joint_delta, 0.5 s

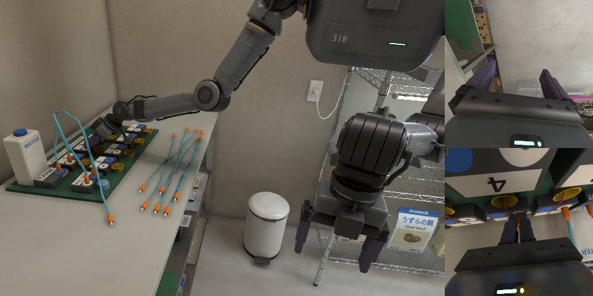R joints 15 23 101 55 -11 -35 -29, 165 -890 62, 28 -68 -68, 93 37 1, 11. L joints 32 -14 -32 74 20 -110 15, 534 -31 226, 0 0 -100, 0 100 0, 94. Torso joints 616. Base. Camera 905 -124 590, -84 -25 -48, -32 95 6

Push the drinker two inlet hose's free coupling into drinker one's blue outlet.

R501496501507499494501510 L500500500500500501500500 B500500500
